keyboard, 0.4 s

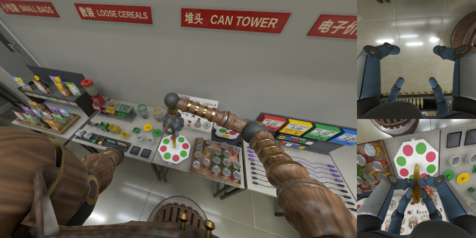R -31 685 462, 0 100 -1, -37 1 93, 18, tips 0 -19 176, 19 -1 176, 0 19 176, -18 0 176. L -748 907 143, 0 100 0, 89 0 45, 120, tips 0 70 179, 69 0 179, 0 -69 179, -69 0 179. Base. Camera 934, 0 76 65, 100 0 0

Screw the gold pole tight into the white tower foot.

R> e44 x14
